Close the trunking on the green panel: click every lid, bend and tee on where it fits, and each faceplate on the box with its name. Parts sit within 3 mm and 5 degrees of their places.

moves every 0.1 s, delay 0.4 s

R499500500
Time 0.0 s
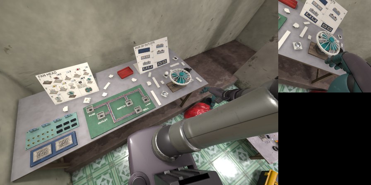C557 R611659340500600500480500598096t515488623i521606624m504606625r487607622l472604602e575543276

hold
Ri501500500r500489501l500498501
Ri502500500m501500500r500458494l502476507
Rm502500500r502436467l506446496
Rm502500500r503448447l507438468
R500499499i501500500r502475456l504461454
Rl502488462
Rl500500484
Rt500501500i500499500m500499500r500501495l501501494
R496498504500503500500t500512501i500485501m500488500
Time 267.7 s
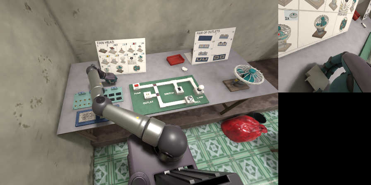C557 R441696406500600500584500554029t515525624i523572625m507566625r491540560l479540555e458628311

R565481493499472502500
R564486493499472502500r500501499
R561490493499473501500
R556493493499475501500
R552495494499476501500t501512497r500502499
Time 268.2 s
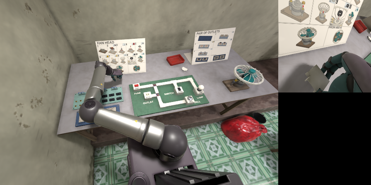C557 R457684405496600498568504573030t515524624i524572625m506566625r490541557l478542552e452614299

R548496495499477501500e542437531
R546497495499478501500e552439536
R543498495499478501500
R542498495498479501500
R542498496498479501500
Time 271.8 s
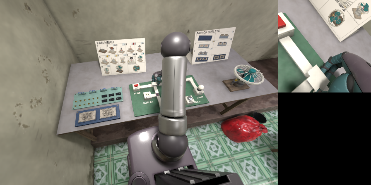C557 R539690398503598482447517583029t515524624i524572625m506565625r490543556l478542551e534564338

R502502494508501513500t501514497i499492499m500491497e533504500
R497502495506501507500t502515496i500490498m500490496e520502499
R494502495507500498500m500489496
R493502495510500491500
R495503496508500491500t502516496
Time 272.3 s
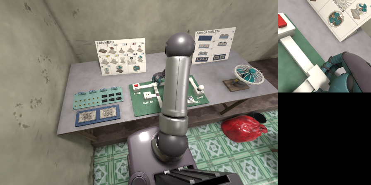C557 R539692397497599487447510584029t515525624i523573625m506566625r490543556l478542551e540564338

R498506498
R499506499501499497500
R500505500
hold
Rt502515497i499494499m500492497
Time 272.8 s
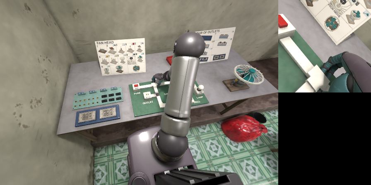C557 R538692397497600499448500585029t514524624i524572625m506565625r490543556l478542551e545563336

Rt502513497i499495499
hold
Rt502515497i499494499
Rt503517496i499493499m499491497
Rt501509498i500497499m500496498
Rt500499500i501500500m501500500
Rt500498500i500502500m500502500
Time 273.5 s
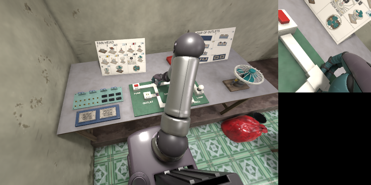C557 R538694397500600500447500585029t515524624i524572625m506565625r490543556l478542551e545564337

Rt500496500i500504500m500504500
Rt500496500i500505500m500504500
R500500499i500503500
Ri500498500m500502500
Rm500504500r500498504l500498502
Ri500498500l500499503
R500498499m500503500r500498507l501498506
R500494499l500500504
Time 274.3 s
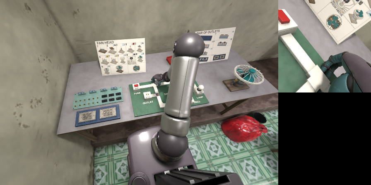C557 R538694397500600500447500585039t515519624i524577625m507570625r490543556l478542551e545564337

R500487499l500500502
R499484498t500506500i500496500m499496500r500500504l500499503
R496487496l501499503
R493492494i500496500m500496500
R492496494t500505500i500496500m500496500
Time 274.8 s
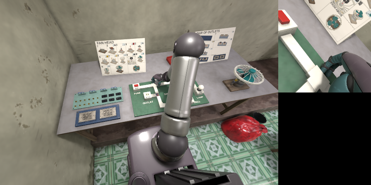C557 R538693397500600500447500585041t515519624i524574625m507574625r490541563l478540557e545564336

R493499495i500496500m500496500
Rt500501500i499500500m500500501
R498500498t501506498i499497499m500497499r500500499l500500499
Rt500501500i500501500m501500500r500499500l500499500
Rt501508499i500496500m500496499r500500499l500500499
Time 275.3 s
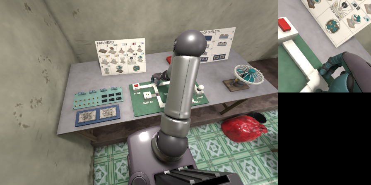C557 R536689396500600500447500585028t515526624i524569625m506569625r490541566l479539560e544560334

Rt501513496i500494499m500494498r500500497l500500498
Rt500502500i500497500m500496500r499500500l500501500
Rt499499501i500497500m500497501r500500501l500500501
Ri500499501m500498502
Rt500500502i500497501m500496501
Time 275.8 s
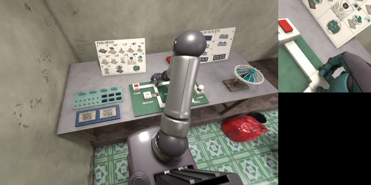C557 R535690395500600500447500585019t516532624i523566625m507566625r490540566l479539559e544560333

Rt500503500i500497500m500495500
Rt500504500i500495500m500494500
Rt500505500i500495500m500494500
Rt500504500i500496500m500495500
Rt500504500i500495500m500495500
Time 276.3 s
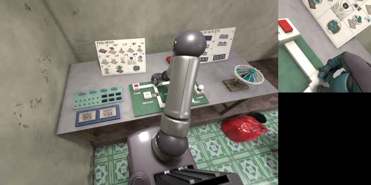C557 R535689395500600500447500585011t515534625i523561626m507560626r490540566l478539559e544560333

Rt500505500i500495500
hold
R500502499t502519492i498491496m499491495r500500499l501500499
R500504499t504535481i496483492m498483489r500500497l501500497
R500508499t503528486i497487494m498486492
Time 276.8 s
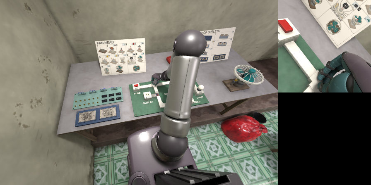C557 R535690395500600500447500585000t515540624i524554626m507551626r490540566l478539559e544560333

R500511499t503521490i498489495m499490494r500500497l501501497
R501514498t502512495i501494498m499495497r500500497l501501497
R500518497t503528485i497487494m497488492
R500520497t507543468i494478487m496480485r500500497l500500498
R499520496t508547463i492476486m497477483r500500497l500500498
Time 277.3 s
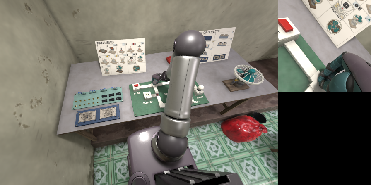C557 R535690396500600500447500585000t515545623i523551625m506549625r490540563l479539557e544561334

R499520496t507546465i492478487m496479485l500500498
Rt509546464i493478486m497479485r500501498
Rt507539474i494482490m498483489l500501499
hold
Rr499501499
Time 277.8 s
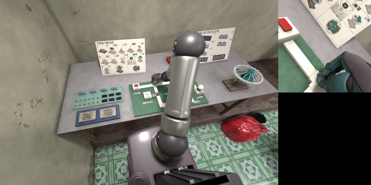C557 R535691397499600501447498585000t515546623i524548624m506547623r491540559l479540553e544562336

Rt506538475i495483491m498484490
R501516496t505533480i495486493m499486492r499501499
R501510496t504528485i496488495m499489494
R501504496t504525487i497491495m499492495r500501501l500500501
R501498496t502509495i499501499m500502499r500498502l501499503
R501490497t500491500i502512501m500513501r500498506l501498504
R500481498t499484502i500514501m501517502r500499505l500499506
R510473505500503500500i501510501m500514503r500500503
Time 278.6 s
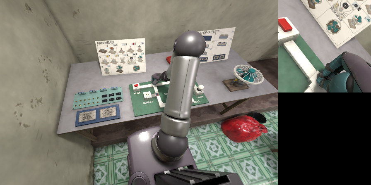C557 R535691397499600501447499585000t515546623i523548624m505547623r490542557l479541552e544562336

R528470517501507500500t499478501i499517500m500519501r500500502
R548476530500511500500t500481500i499516500m499517500r500500502l500500502
R562484539500516500500i499513500r500500502
R569492543500519500500r500500502e507519517
R572497545500521500500l501500500e508525521
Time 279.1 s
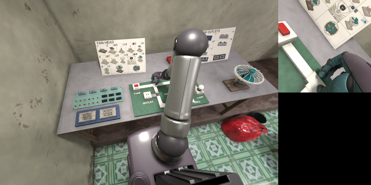C557 R537685396500600500448500586017t515532625i525564626m507563625r490541563l478539558e543558332

R573499546500522500500r500500501e507530524
R573500546501522500500e508535526
R573500546501523499500
R573500546501523499500
R572500546501523499500
